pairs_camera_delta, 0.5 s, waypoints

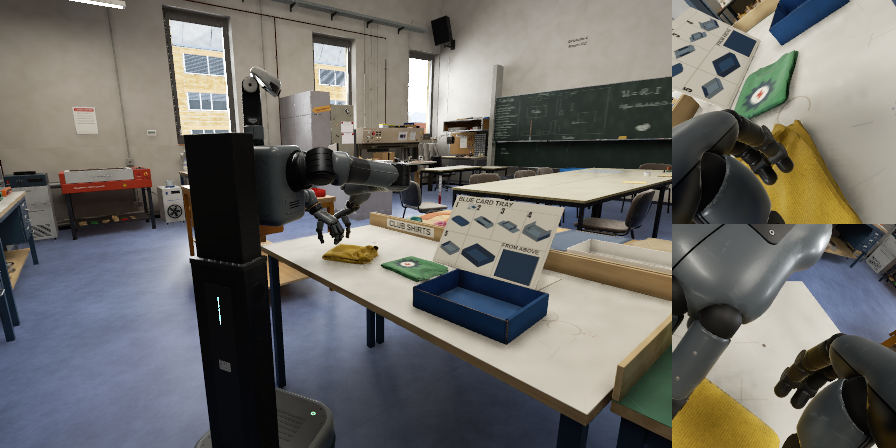R 20 49 1666, 6 98 19, -90 -3 44, 52, tips 17 13 124, 27 80 125, 6 81 125, -16 81 121. L -29 72 1568, 9 98 20, -89 -1 45, 52, tips 17 -12 123, 27 -81 125, 6 -81 124, -16 -81 121. Base. Camera 1292, -2 -98 -22

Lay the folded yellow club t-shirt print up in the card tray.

R: position x=-19 y=+0 z=+10 rotation rx=+0.3 ry=+0.0 rz=-0.1 grip=+1 thumb thumb_x=+0 thumb_y=-1 thumb_z=+0 index index_x=+0 index_y=+0 index_z=+0 middle middle_x=+0 middle_y=+1 middle_z=+0 ring ring_x=+0 ring_y=+0 ring_z=+0 | L: position x=-20 y=+0 z=+11 rotation rx=-0.2 ry=+0.2 rz=+0.1 grip=+1 thumb thumb_x=+0 thumb_y=+0 thumb_z=+0 index index_x=+0 index_y=+0 index_z=+0 middle middle_x=+0 middle_y=+0 middle_z=+0 ring ring_x=+0 ring_y=+0 ring_z=+0 | base forward=+0 left=+0 turn_left=+0.0
